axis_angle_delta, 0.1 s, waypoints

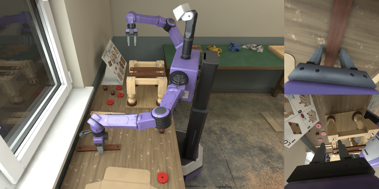R 491 -166 342, -13 41 -90, -95 -31 0, 40. L 430 599 12, 0 1 -100, 32 -95 -1, 55. Base. Camera 14 1183 897, 22 -77 -60, -96 -28 0

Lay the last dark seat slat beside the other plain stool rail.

right position: 0.0 -0.1 0.0
left position: 0.0 0.0 0.0; rotation: -0.96 -0.27 -0.01 0.6; gripper: 2.0
base: 0.0 0.0 0.0
